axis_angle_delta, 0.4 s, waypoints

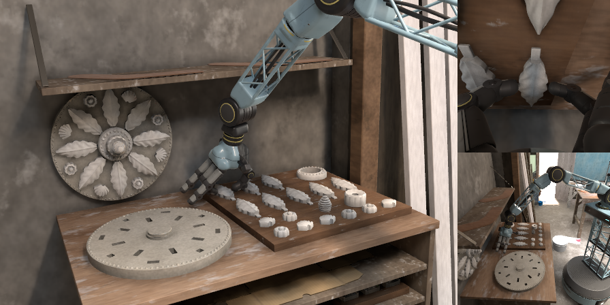R 943 -212 30, 29 -8 -95, 41 91 5, 47, tips 0 -37 158, 30 123 159, 0 34 160, -30 123 159. Base. Camera 36 867 541, 61 -75 -27, -78 -62 -5

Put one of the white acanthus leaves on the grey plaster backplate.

position: 0.0 0.0 -0.2; rotation: -0.11 0.81 0.58 0.9; gripper: 2.7; thumb: 0.0 1.2 -0.3; index: 0.0 -0.2 0.2; middle: 0.0 -1.5 -0.5; ring: 0.0 -0.2 0.2
base: 0.0 0.0 0.0
